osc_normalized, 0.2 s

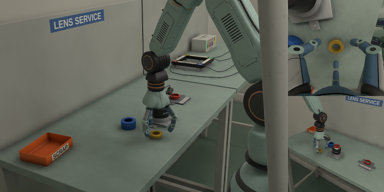R 375 -103 36, 1 0 -100, -80 60 -1, 85, tips 0 -52 146, 43 25 146, -44 25 147. Base. Camera -167 901 590, 47 -81 -35, -87 -50 -2

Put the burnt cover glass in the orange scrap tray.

[0.020, -0.060, 0.252, -0.001, -0.002, -0.065, -0.46, 0.000, 0.000, 0.000, 0.007, 0.002, 0.003, 0.000, 0.000, 0.000, 0.000, 0.000, 0.000]
